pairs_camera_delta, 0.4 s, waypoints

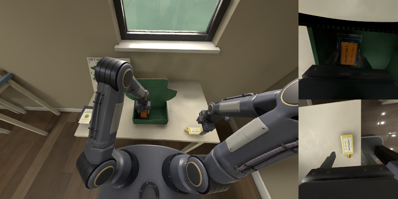R 330 177 666, 0 59 81, -6 81 -59, 82. L -44 99 805, 0 59 81, 100 2 -1, 62. Base. Head 3 54. Camera 749, 0 -59 -81

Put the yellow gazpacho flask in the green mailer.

R: position x=+2 y=+33 z=+47 | L: position x=-4 y=-36 z=-59 | base forward=+0 left=+0 turn_left=+0.0 | head pan=-0.1 tilt=+0.0
